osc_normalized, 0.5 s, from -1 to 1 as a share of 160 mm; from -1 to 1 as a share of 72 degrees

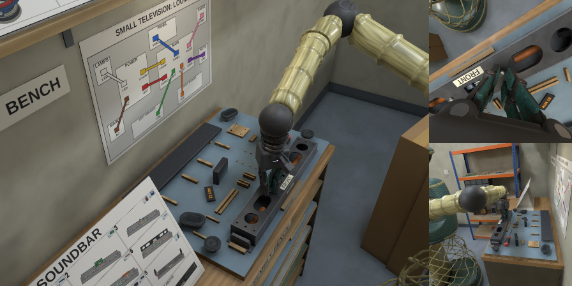R 630 -102 89, 0 0 -100, 93 38 0, 15. Base. Camera 631 727 897, 15 -77 -62, -98 -18 -1

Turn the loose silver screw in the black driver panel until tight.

[0.045, 0.055, 0.000, 0.005, 0.000, 0.768, 0.74, 0.000, 0.000, 0.000]
